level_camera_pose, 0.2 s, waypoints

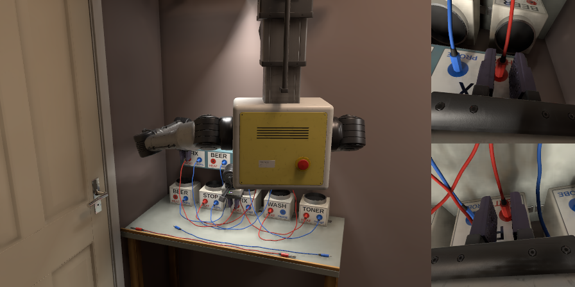R 80 764 1724, 8 98 20, -94 1 35, 21. L -157 563 1856, 4 99 12, -94 -1 35, 21. Base. Camera 838, 0 26 97, 100 1 0
R520691681508598520406501535021 L461641714504599512406499535021 B500500500

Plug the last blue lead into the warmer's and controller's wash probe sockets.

R516684669508598520406501535021 L458639707504599512406500535021
